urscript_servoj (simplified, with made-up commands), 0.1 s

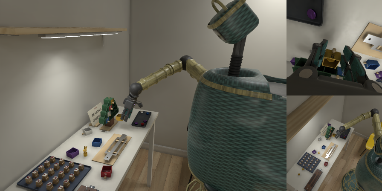R joints 108 59 60 123 -107 -64 62, 676 -260 105, 31 2 -95, -10 100 -1, 47. Torso joints 663. Base. Camera 106 847 722, 35 -87 -34, -92 -38 3
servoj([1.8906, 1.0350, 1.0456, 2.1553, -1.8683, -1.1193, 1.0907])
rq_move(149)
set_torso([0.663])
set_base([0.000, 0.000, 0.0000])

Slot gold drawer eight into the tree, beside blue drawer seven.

servoj([1.8873, 0.9998, 1.0496, 2.1371, -1.8600, -1.1105, 1.1071])
rq_move(159)
set_base([0.000, 0.000, 0.0002])
